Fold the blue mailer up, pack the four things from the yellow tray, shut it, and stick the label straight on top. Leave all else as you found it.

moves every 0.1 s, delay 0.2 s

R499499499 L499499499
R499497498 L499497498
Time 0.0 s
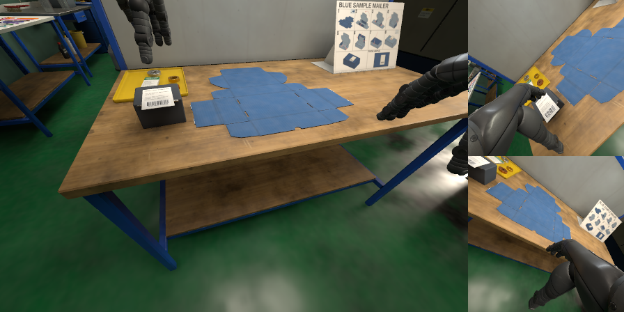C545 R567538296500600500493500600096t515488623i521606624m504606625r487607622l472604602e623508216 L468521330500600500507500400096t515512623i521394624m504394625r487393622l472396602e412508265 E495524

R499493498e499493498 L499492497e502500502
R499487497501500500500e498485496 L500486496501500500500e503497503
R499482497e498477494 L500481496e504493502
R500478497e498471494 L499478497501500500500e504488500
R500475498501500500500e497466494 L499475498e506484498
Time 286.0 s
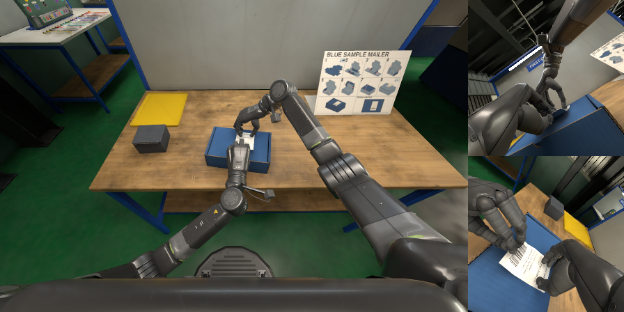C553 R513625371498600502401498516029t515524624i521568625m504569626r488569622l473571609e570596304 L510622349511552584497585448000t516462623i521451625m505449624r487452622l473451610e440635252 E500552

R500515499
hold
hold
hold
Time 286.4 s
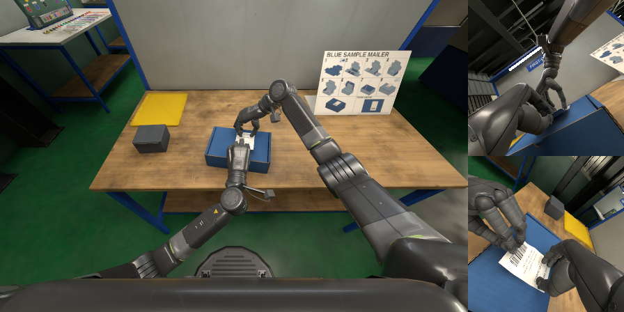C553 R513625372499600502401499516029t516524624i521568625m504568625r488569622l473571609e570596304 L510622350511552584497585448000t516462623i521451625m505449624r487453622l473451610e440635252 E500552

Rt499503501
L499500503
L499501504
Rt498503500
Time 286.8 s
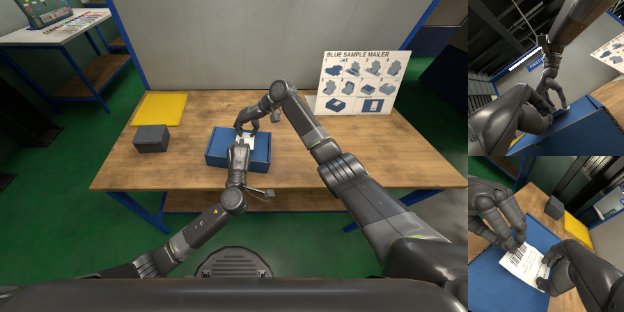C553 R513625372499600502401499516029t515524624i521568625m504568625r488569622l473571609e570596304 L510622350511552584497585448000t516462623i521451625m505449624r487453622l473451610e440635252 E500552

Rt499503500 L499501503
hold
Rt499504500
Lt500494498i500505498m500502499
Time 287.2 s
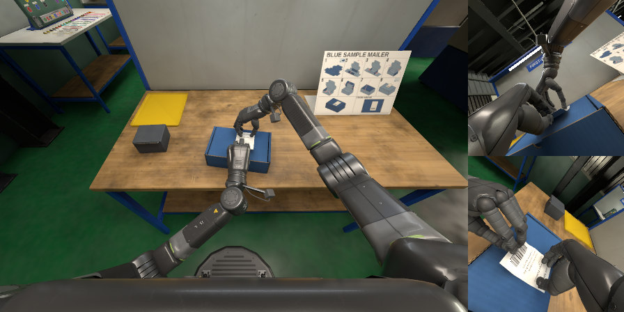C553 R513625372499600502401499516029t515525625i521568625m504569626r488569622l473571609e570596304 L510622350511552584497585448000t516462623i521451624m505450624r487452622l473451610e440635253 E500552

L499499502t500499500i500501500m500501500r500501500
L499497501t500501500i500499500m500499500r500499500l500499500
L499496500t500501500i500498500m500498500r500498500l500498500
L499496500t500502500i500497500m500497500r500497500l500497500
Rt499504499 L499497499t500502500i500497500m500497500r500496500l500497500
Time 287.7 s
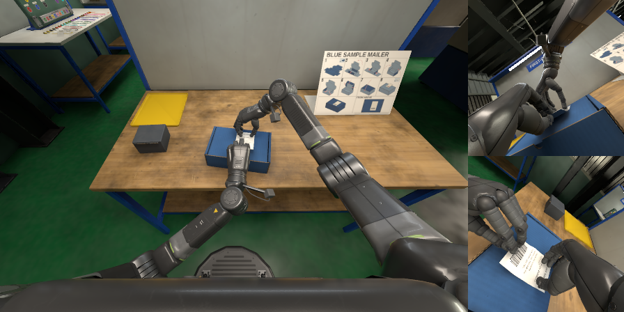C553 R513625372499600502401499517028t515525625i521568625m504569626r488569622l473571609e570596304 L510621350511553584497585448000t516463624i521451625m505449624r487453622l473451610e440635253 E500552

L498498498t499506500i500491501m500491501r500493500l501495500
L498499496t499508500i500490501m500491501r501492499l499488500
L499499496t499508500r500489500l500491500
L499498496t498506500i500496500
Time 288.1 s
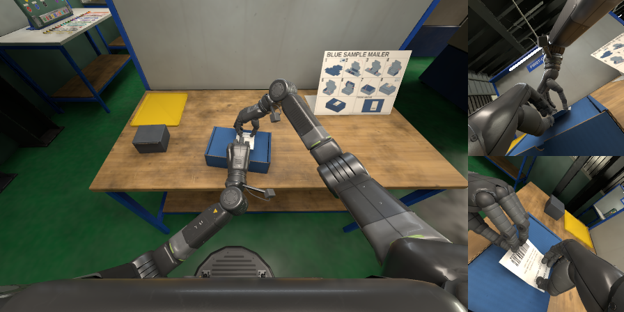C553 R513625371499600502401499517029t516525624i521568625m504569625r488569622l473571609e570596304 L510621349511553584497585447006t516467624i521446625m505445624r487448622l473448609e440635252 E500552

Rt498505500 Lt498502500i500498500l500495500
Rt498505500 Lt499497500
Rt498505500 Lt500495500
L500501502t500495500
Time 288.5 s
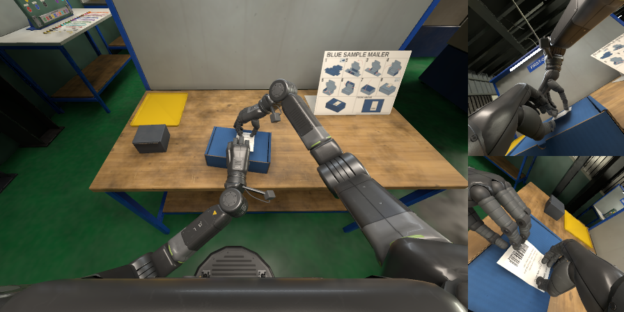C553 R513625372499600502401499516028t515525624i521568625m504568625r488569622l473571609e570596304 L510620348511552584497585448022t515475624i521438625m504438625r487437622l473438609e440635251 E500552

hold
hold
hold
hold
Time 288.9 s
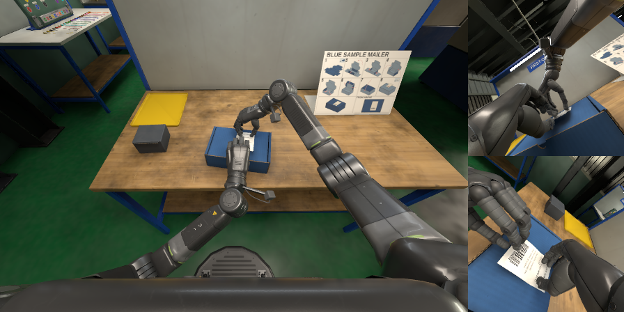C553 R513625372499600502401499517028t515525624i521568625m504569625r488569622l473571609e570596304 L510620348511552584497585448017t515469624i521438625m504438625r487437622l472435610e440635251 E500552

L499501503
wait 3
Rt499505500m500500499 L499501501
L498501500
L498501499
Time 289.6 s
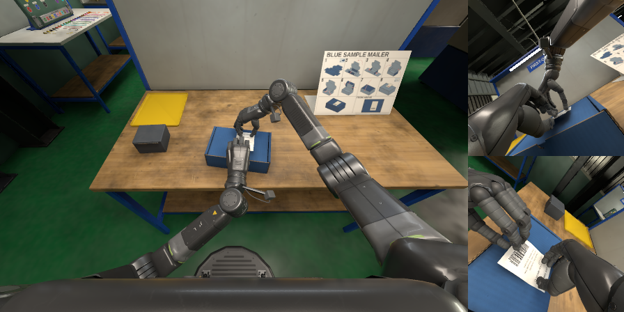C553 R513625372499600502401499517028t515525624i521568625m504569625r488569622l473571609e570596304 L510620348511552584497585448016t515469624i521438625m504438625r487437622l472435610e440635251 E500552

Rm500500501 L498500497
Rm500500501 L498499490
L497498484
L497499487
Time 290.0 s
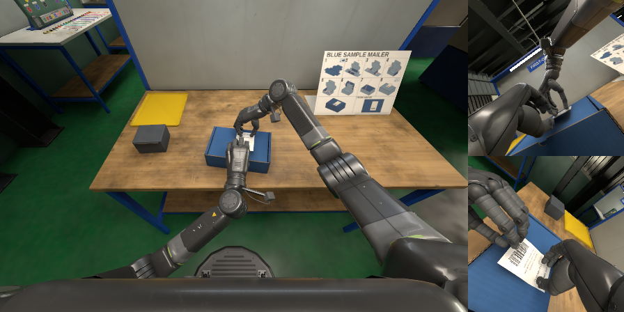C553 R513625372499600502401499517028t515525625i521568625m504569625r488569622l473571609e570596304 L509620347511552584497585448016t515469624i521438625m504438625r487437622l472435610e439635250 E500552

hold
hold
Rt499505499
L499500502
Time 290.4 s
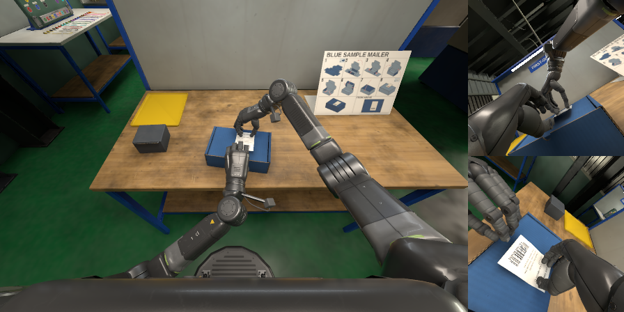C553 R513625372499600502401499517028t515525625i521568625m504568626r488569622l473571609e570596304 L509620342511552584497585448016t515469624i521438625m504438625r487437622l472435610e438636247 E500552

R499510500 L495499498t500506500i500494500m500494500r500494500l500494500
R499500499 L489497493t500511500i500489500m500488500r500490500l501490500
R498494491 L483495489t500516500i500484500m500484500r500485500l500487500e483500491
R495493476 L481493486t500518500i500483500m500483500r500482500l500483500e481499490
R495497470t501498501 L476492489500503500500t500518500i500482500m500482500r501486501l500485499e470496493
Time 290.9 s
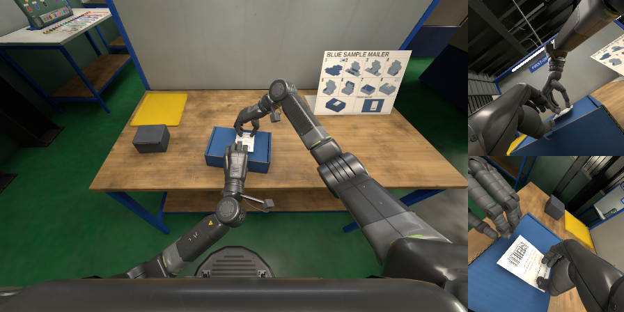C553 R513625371499600501401499517027t515526624i521568625m504568625r488569622l473571609e570596304 L507619340511553584497585448026t515474624i521432625m504432625r487432622l472430610e436636245 E500552

R497505477t501496501 L469492496500509500500r500487500e453490501
R499511490 L463492505500514500500
R499514498 L460491510500517500500l500498500
R500514500 L459491511500518500500
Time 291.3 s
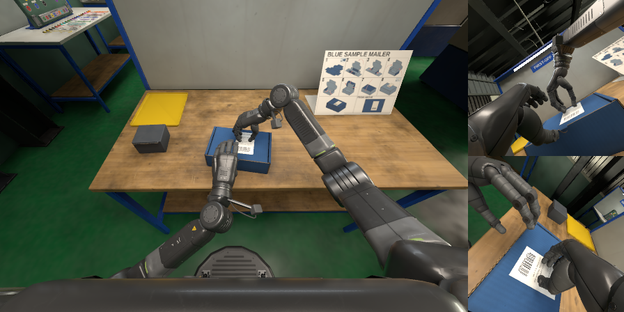C553 R511624362498600502401498516025t514528624i521568625m504568626r488569622l473571609e574601299 L498617337515553583494585447068t515495624i521411626m504411625r488413622l473411609e425634242 E500552

Rt500499500 L459491511500518500500l500498500
R501509500 L461490512500517500500l500498499e442460506
R501499500t501499500 L464486515500517499500e451460507
R499493491 L466484516500517500500
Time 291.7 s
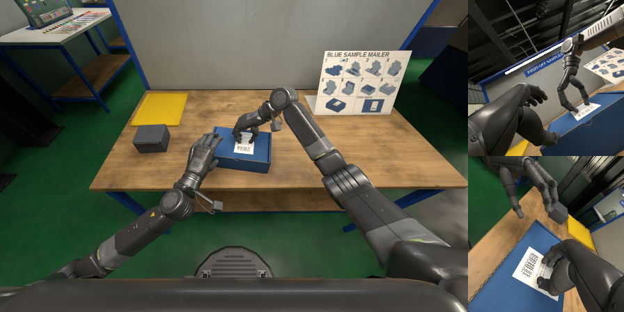C553 R511625362498600502401498516027t514526624i521568625m504568626r488569622l473571609e574602299 L484614340534553578482585450073t515497624i521409626m504409625r487409622l472409609e399623247 E500552

R497492476 L468482515500517500500
R497498470 L470482512500516500500
R498506477 L472483510500515500500
R500511489 L475485509500513500500
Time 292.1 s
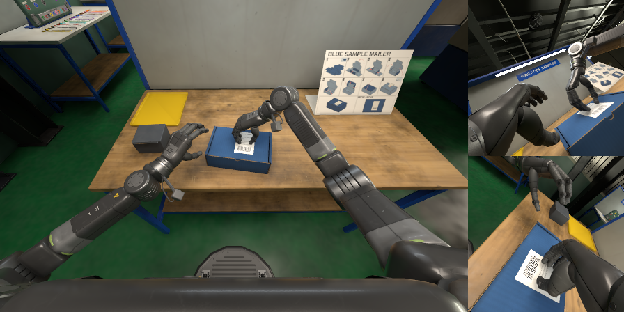C553 R511623357498600501401498516028t515525624i521568625m504568626r488569622l473571609e576603296 L471608345551553568471585456073t515497624i521409626m504409625r487409622l473411609e383608247 E500552

R500514497 L480488508500511500500
R501514500t500501500 L486492507500508500500
Rt500501501 L494496504
Rt500499501
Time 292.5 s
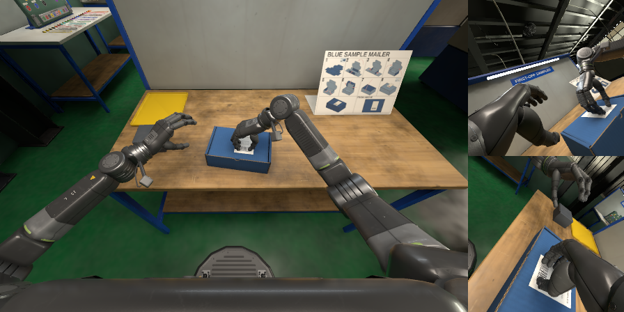C553 R510625353498600502401498516029t515525624i521568625m504568626r488569622l473571609e578606294 L461602349563553557464585462073t515497624i521409626m504409625r487409622l473411609e379603250 E500552

Rt501504500i500497500m500498500
Rt501508499i500495499m500497499
Rt501509499
Rt501507499m500499499
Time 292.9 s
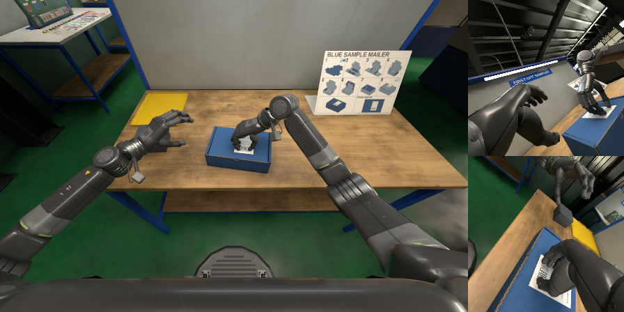C553 R510625353499600502401498516028t515525624i521568625m504568625r488569622l473571609e578606295 L459601350565552555463585463073t515497624i521409626m504409625r487409622l473411609e378602251 E500552

Rt500499501i500504501m500502501
R499513500t500498501i500505501
hold
Rt500498501i500503500m500502500
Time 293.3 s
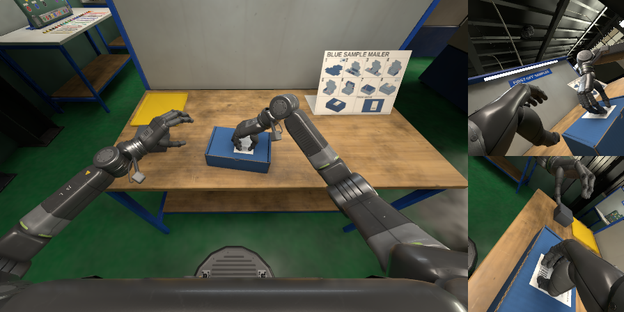C553 R510625353499600502401499517023t515527623i521563625m504566624r488569622l473571609e578606295 L459601350565553555463585463073t515497624i521409626m504409625r487409622l473411609e378602251 E500552

Ri500503500
Rm500502500
Ri500501500
Rt501500501i500499500
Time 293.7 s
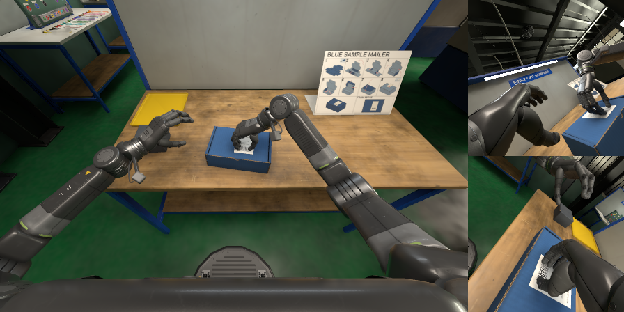C553 R510625353499600502401499517028t515525624i521568625m504568625r488569622l473571609e578606295 L459601350565552555463585463073t515497624i521409626m504409625r487409622l473411609e378602251 E500552

R501510500t501495502i500503500m500504500r500504500l500504500
R503495499t501488501i500509500m500510500r500510500l500509500
R507478497t501480501i500515500m500514500r500511500l500512500 L502500501
R520468493t501474499i500517500m500516500r500513500l500513500
R533469488502500501500t500486499i500513500m500513500r500514500l500510500 L502499499
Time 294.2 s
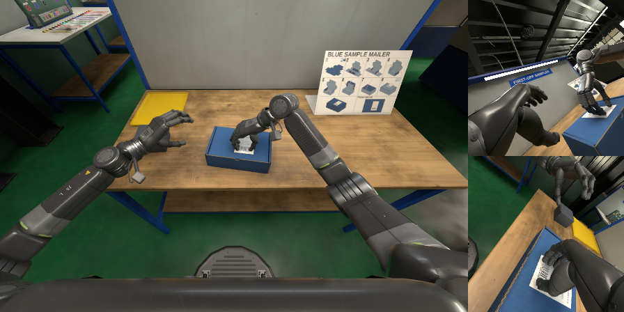C553 R510625352499600501401499516035t515523625i521572625m504573625r487573622l473575609e578606294 L459601350565553555463585463073t515497624i521409626m504409625r487409622l473411609e378602250 E500552

R543479483502500500500t500496499
R546483481502500499500l500503499
R547484481l500503499
R547485481501499499500
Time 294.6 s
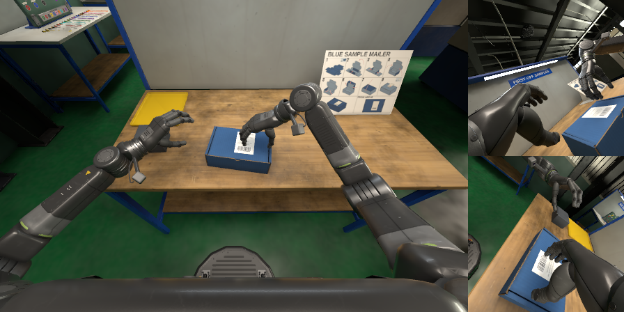C553 R521614348498600503401498516074t515501624i521590625m504590625r487590622l472590609e586603292 L459601350565553555463585463073t515497624i521409626m504409625r487409622l473411609e378602250 E500552

R548485482501499499500
R548485482502500499500
R548484482
R544486482501500499500
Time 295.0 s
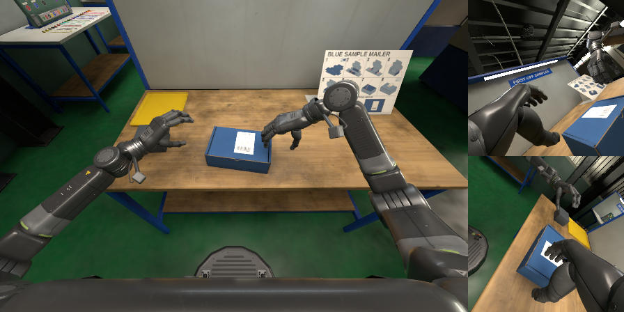C553 R541608340500600505401499516073t515503624i521590625m504591625r487591622l472592608e600601284 L459601350565553555463585463073t515497624i521409626m504409625r487409622l473411609e378602250 E500552

R529490488501500499500
hold
hold
hold
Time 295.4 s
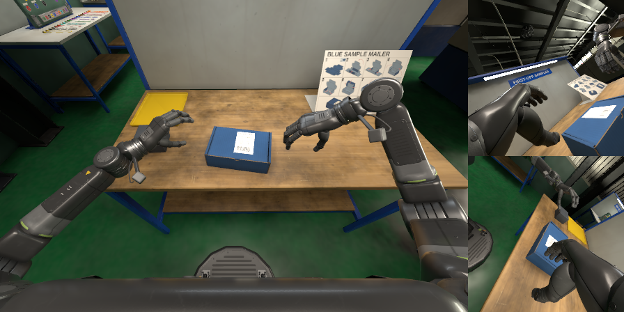C553 R555603334501600508401499516073t515503624i521590625m504591625r487591622l472593608e610598276 L459601350565553555463585463073t515497624i521409626m504409625r487409622l473411609e378602250 E500552

hold
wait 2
R502500500
hold
hold
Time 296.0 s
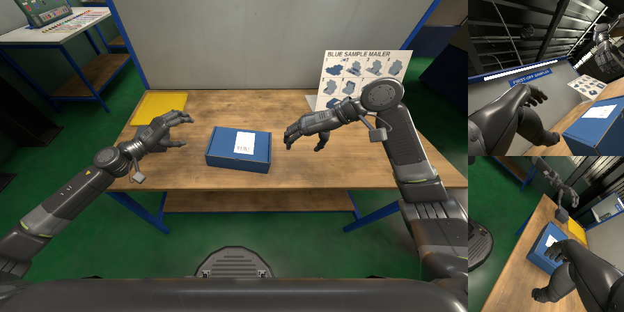C553 R555603334501600507401500516073t515503624i521590625m504591625r487591622l472593608e611598276 L459601350565553555463585463073t515497624i521409626m504409625r487409622l473411609e378602250 E500552

hold
hold
hold
R500499499
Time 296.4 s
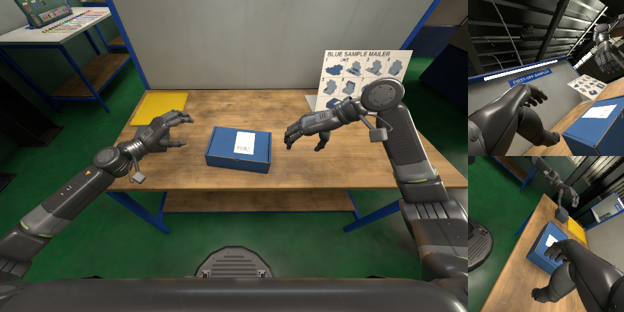C553 R555603335501600507401500516073t515503624i521590625m504591625r487591622l472593608e611598275 L459601350565553555463585463073t515497624i521409626m504409625r487409622l473411609e378602250 E500552

hold
hold
hold
hold
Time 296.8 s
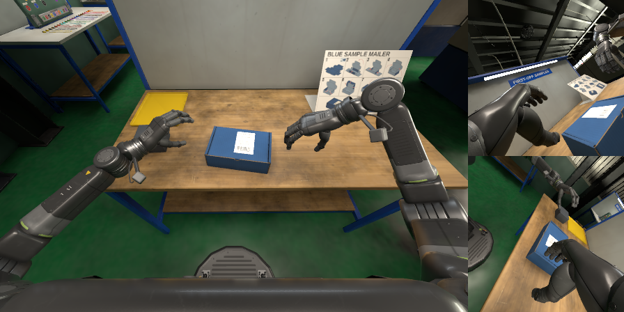C553 R555603335501600507401500516073t515503624i521590625m504591625r487591622l472593608e611598275 L459601350565553555463585463073t515497624i521409626m504409625r487409622l473411609e378602250 E500552

hold
hold
hold
hold
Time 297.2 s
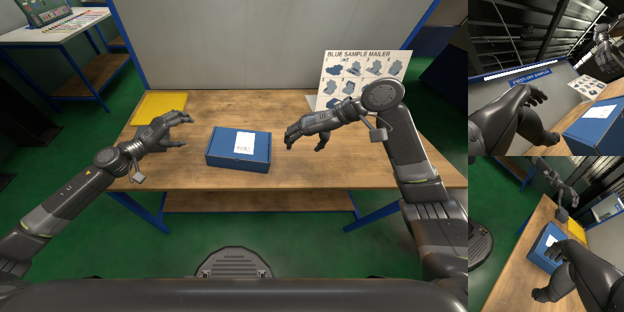C553 R555603335501600507401500516073t515503624i521590625m504591625r487591622l472593608e611598275 L459601350565553555463585463073t515497624i521409626m504409625r487409622l473411609e378602250 E500552

done
